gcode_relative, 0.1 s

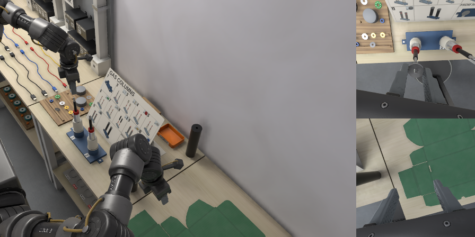R 485 -370 331, 26 0 -97, 0 -100 0, 64. L 460 244 309, 0 0 -100, -18 -98 0, 27. Camera 117 -787 1255, 48 51 -72, 80 -58 13

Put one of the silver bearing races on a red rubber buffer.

T2 G91 G1 X-0.2 Y-0.2 Z-1.5 A0.6 B-0.9 C0.0 S0.0
